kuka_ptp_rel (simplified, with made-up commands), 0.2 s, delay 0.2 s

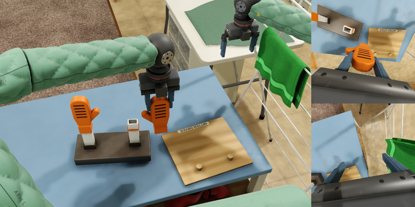R joints 118 49 -109 86 -73 94 -145, 852 -372 219, 0 0 -100, 0 -100 0, 110. L joints 141 28 -117 115 130 -75 66, 598 10 279, 0 0 -100, -8 -100 0, 56. Torso joints 455. Camera -79 183 1010, 68 -16 -72, -25 -97 -2

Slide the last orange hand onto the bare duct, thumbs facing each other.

R: PTP_REL {A1 0.04, A2 0.00, A3 0.02, A4 -0.06, A5 0.04, A6 0.07, A7 -0.05}
L: PTP_REL {A1 -0.98, A2 2.09, A3 -0.77, A4 -1.50, A5 -1.49, A6 -1.38, A7 -4.97}
L: GRIP(43.4)
SET_torso({t1 -1.1})
